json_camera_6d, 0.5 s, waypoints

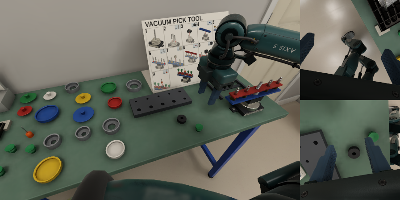R 190 -15 492, 0 71 71, 31 67 -67, 48. L -524 180 156, -1 70 71, 46 -63 63, 110. Base. Head -18 45. Camera 455, 0 -71 -71
{"right": {"position": [0.190, -0.015, 0.492], "rotation": [0.951, -0.221, 0.218, 0.310, 0.673, -0.672], "gripper": 0.048}, "left": {"position": [-0.524, 0.180, 0.156], "rotation": [-0.888, -0.333, 0.318, 0.460, -0.629, 0.626], "gripper": 0.110}, "base": [0.000, 0.000, 0.000], "head": [-0.315, 0.787]}

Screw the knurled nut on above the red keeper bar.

{"right": {"position": [0.122, 0.034, 0.516], "rotation": [0.948, -0.225, 0.225, 0.318, 0.665, -0.676], "gripper": 0.048}, "left": {"position": [-0.524, 0.180, 0.156], "rotation": [-0.888, -0.333, 0.318, 0.460, -0.630, 0.626], "gripper": 0.110}, "base": [0.000, 0.000, 0.000], "head": [-0.313, 0.787]}
